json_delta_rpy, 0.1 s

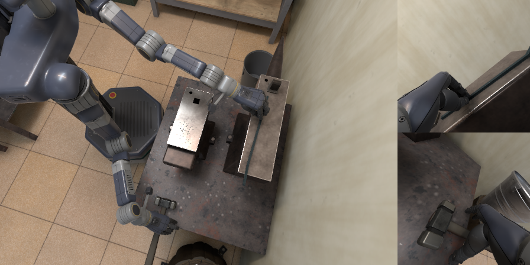R 281 -620 535, -9 4 -100, 89 -45 -10, 96, tips 15 -12 123, 21 112 122, 4 127 118, -12 106 122, -28 104 103. L 703 -283 848, 48 -26 -84, -73 40 -55, 0, tips 14 -43 124, 21 -52 126, 4 -52 125, -12 -46 121, -28 -49 109. Camera 447 -604 1646, 3 32 -95, 100 -8 0

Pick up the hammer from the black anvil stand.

{"right": {"position": {"x": -0.2, "y": 0.0, "z": 0.0}, "index": {"index_x": -0.4, "index_y": -1.6, "index_z": 0.8}, "middle": {"middle_x": 0.0, "middle_y": -10.6, "middle_z": 3.6}}, "left": {"position": {"x": -0.1, "y": -0.1, "z": 0.0}}}
